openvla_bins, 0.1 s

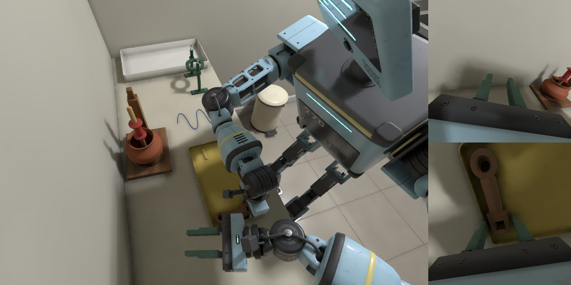R 121 228 749, -2 59 80, -31 -77 56, 53. L -51 229 488, -98 9 15, 1 -81 58, 32. Base. Camera 765, 3 -58 -82

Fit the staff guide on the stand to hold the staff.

128 127 126 129 128 128 30 128 128 128 128 128 128 74 128 128 128
